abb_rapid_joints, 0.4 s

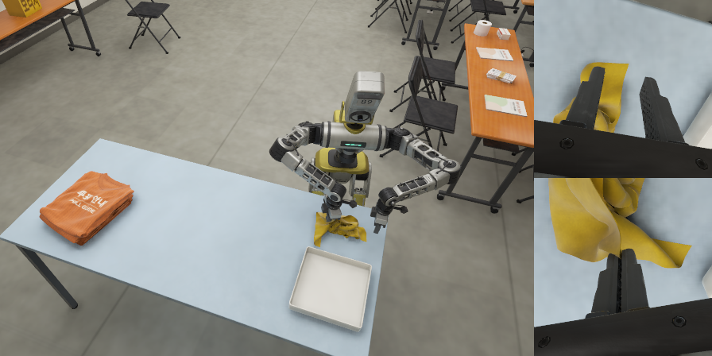R joints 115 24 -120 101 -65 72 -40, 405 -96 108, -11 -4 -99, 96 26 -12, 1. L joints 102 34 -103 103 98 -82 -35, 433 118 110, 0 0 -100, 98 -21 0, 35. Torso joints 355. Base. Camera 1441 -289 1430, -69 -6 -72, -10 100 1
T_ROB_R: MoveAbsJ [115.1,24.2,-120.4,101.4,-64.5,72.5,-39.8], vmax, fine, tool0;
T_ROB_R: g_MoveTo 1.2;
T_ROB_L: MoveAbsJ [101.9,33.9,-103.2,102.6,98.3,-81.9,-35.3], vmax, fine, tool0;
T_ROB_L: g_MoveTo 34.8;
Set_torso [355.3];
Set_base [0.0,0.0,0.0];

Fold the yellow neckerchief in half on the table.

T_ROB_R: MoveAbsJ [120.2,27.0,-123.4,108.7,-68.6,65.6,-22.9], vmax, fine, tool0;
T_ROB_R: g_MoveTo 3.0;
T_ROB_L: MoveAbsJ [99.6,29.9,-105.6,100.9,95.9,-77.9,-34.3], vmax, fine, tool0;
Set_torso [356.9];
Set_base [-0.2,0.0,0.0];
